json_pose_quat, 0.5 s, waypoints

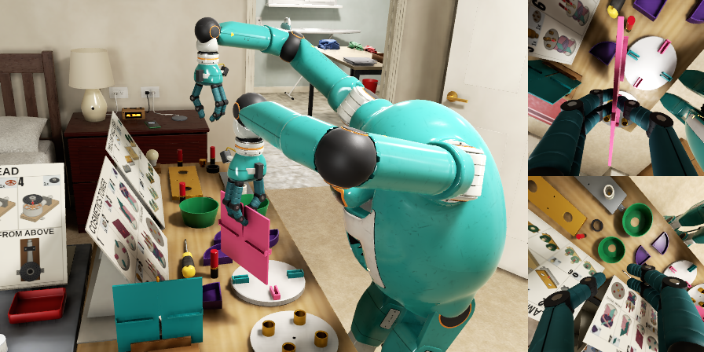R 449 -386 1143, 0 1 -100, -70 72 0, 29, tips 0 -23 145, 12 23 146, -12 23 146. L 430 77 1037, 4 0 -100, -88 -47 -4, 0, tips 0 7 145, 12 -7 146, -12 -7 146. Base. Camera 628 1048 1524, -22 -90 -37, -97 23 3
{"right": {"position": [0.449, -0.386, 1.143], "rotation": [0.003, -0.377, 0.926, 0.003], "gripper": 0.029, "thumb": [0.000, -0.023, 0.145], "index": [0.012, 0.023, 0.146], "middle": [-0.012, 0.023, 0.146]}, "left": {"position": [0.430, 0.077, 1.037], "rotation": [0.013, -0.856, 0.516, -0.018], "gripper": 0.000, "thumb": [0.000, 0.007, 0.145], "index": [0.012, -0.007, 0.146], "middle": [-0.012, -0.007, 0.146]}, "base": [0.000, 0.000, 0.000]}

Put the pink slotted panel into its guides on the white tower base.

{"right": {"gripper": 0.030, "thumb": [0.000, -0.024, 0.145], "index": [0.012, 0.023, 0.147], "middle": [-0.012, 0.023, 0.147]}, "left": {"position": [0.355, 0.001, 0.980], "rotation": [0.017, -0.719, 0.694, -0.021], "thumb": [0.000, -0.019, 0.128], "index": [0.012, 0.014, 0.135], "middle": [-0.012, 0.014, 0.135]}, "base": [0.000, 0.000, -0.001]}
